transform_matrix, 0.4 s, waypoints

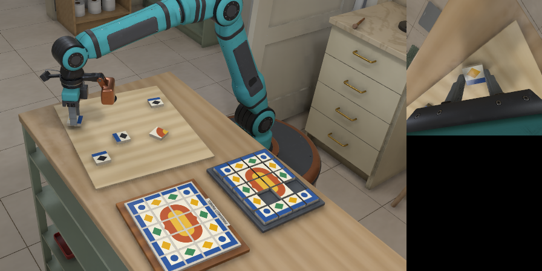R 846 -155 898, 0 1 -100, -67 -74 -1, 44. Camera 1524 989 1824, -60 -53 -60, -71 70 9
matrix: 0.743 -0.669 0.002 0.846 -0.669 -0.743 0.005 -0.155 -0.002 -0.005 -1.000 0.898; gripper: 0.044

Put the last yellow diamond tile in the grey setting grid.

matrix: 0.766 -0.643 0.000 0.827 -0.643 -0.766 0.004 -0.116 -0.003 -0.003 -1.000 0.932; gripper: 0.035
